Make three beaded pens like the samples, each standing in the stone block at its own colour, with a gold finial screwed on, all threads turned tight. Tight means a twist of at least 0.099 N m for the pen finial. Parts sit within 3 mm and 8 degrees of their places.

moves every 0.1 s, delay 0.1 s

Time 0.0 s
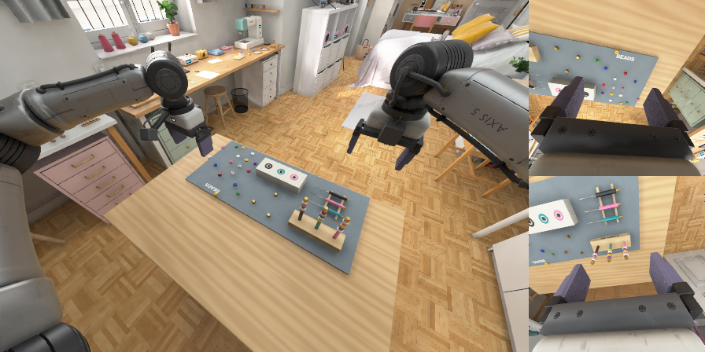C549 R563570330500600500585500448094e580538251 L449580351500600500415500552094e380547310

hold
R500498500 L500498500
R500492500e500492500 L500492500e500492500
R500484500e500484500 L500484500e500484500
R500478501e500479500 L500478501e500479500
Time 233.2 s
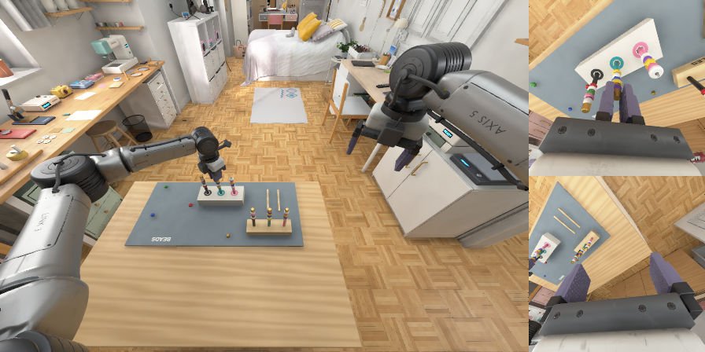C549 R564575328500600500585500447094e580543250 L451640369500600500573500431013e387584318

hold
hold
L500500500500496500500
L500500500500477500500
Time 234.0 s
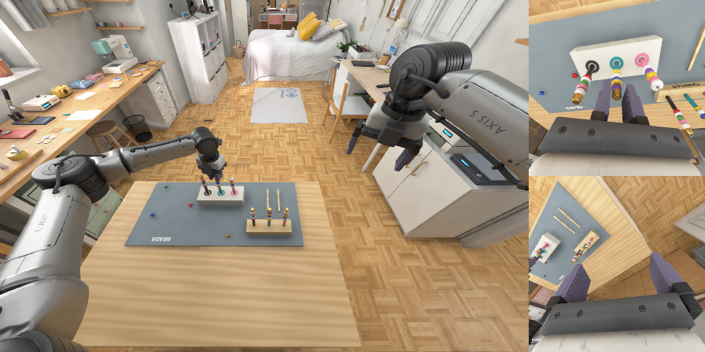C549 R564575328500600500585500447094e580543250 L451640369501600500599500489021e387584318

L500499500500445500500
L500500500499445500500
L500501500499445500500
L500500500500444500500e501498501
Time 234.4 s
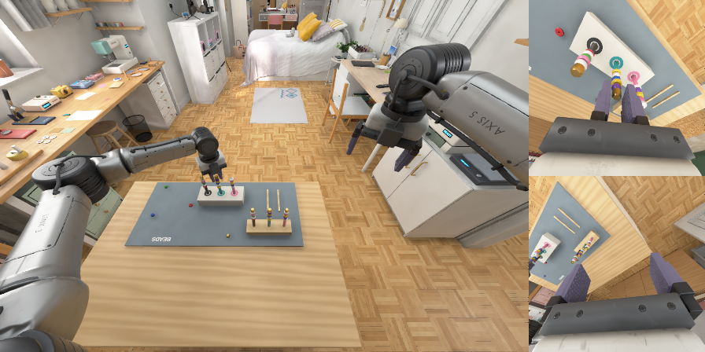C549 R564575328500600500585500447094e580543250 L451640369500600500575500566021e387585318

L500500500500444500500
L500500500500444500500
L500501500499445500500
L500500500500445500500
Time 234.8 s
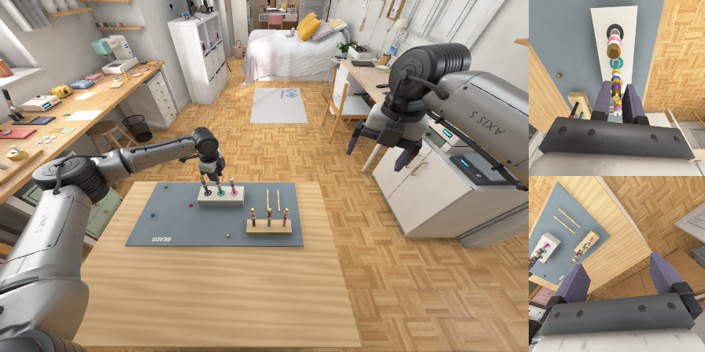C549 R564575328500600500585500447094e580543250 L451640369500600500501500600021e387585318

L500499500500445500500e501498501
L500500500500444500500
L500500500500444500500
L500500499499445500500
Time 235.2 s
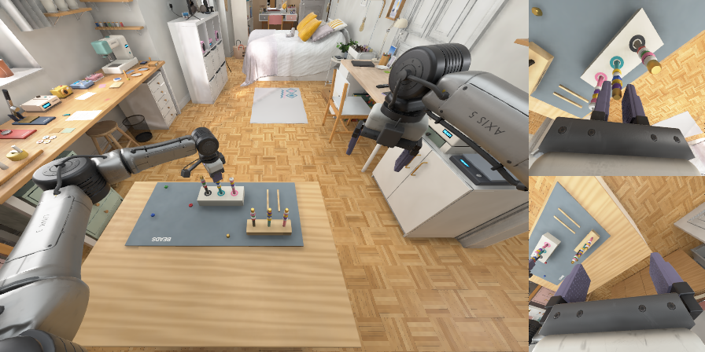C549 R564575328500600500585500447094e581543250 L451640369500600501427500568021e387586318

L500500500499445500500
L500500500500444500500e501499501
L500500500500445500500
L500500500500445500500
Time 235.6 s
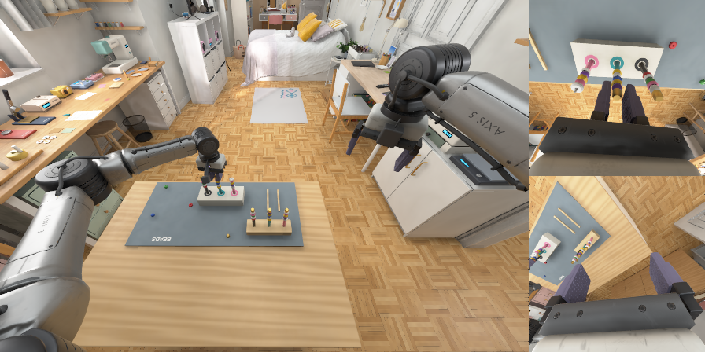C549 R564575328500600500585500447094e580543250 L451640369500600500400500492021e387586318

L500500500500444500500
L500500500500444500500
L500500500500445500500e501498501
L500500500500445500500
